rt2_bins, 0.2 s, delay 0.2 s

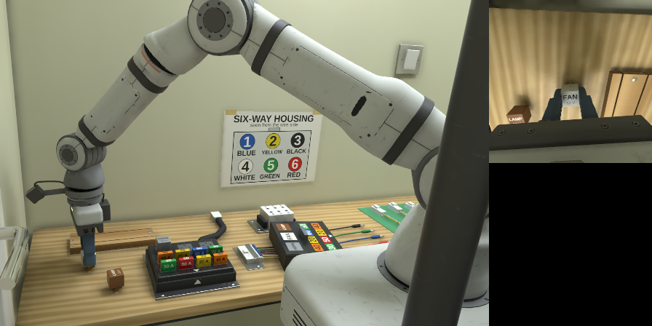R 463 488 30, -1 -1 -100, 99 13 -1, 26. Base. Camera -356 488 488, 89 -36 -30, -35 -93 7

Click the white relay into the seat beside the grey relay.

0 128 127 148 130 128 119 255 128 128 128
